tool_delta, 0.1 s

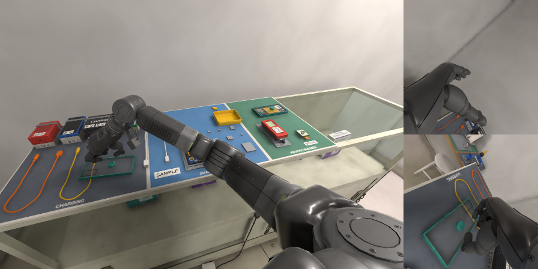R -320 426 398, -17 95 25, -87 -3 -49, 20, tips 16 23 106, 17 72 108, 6 44 74, -10 40 66, -22 39 60. L -564 94 59, 9 1 100, 100 4 -9, 96, tips 15 12 123, 21 -106 124, 4 -106 125, -13 -107 122, -28 -104 102. Base. Head -32 39. Camera 470, 0 63 78, 100 0 0

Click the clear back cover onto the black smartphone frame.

R501503507500499499501t500500500i500500500m500500500r500500500l500500500 L500501501500500500500 B500500500 E500500
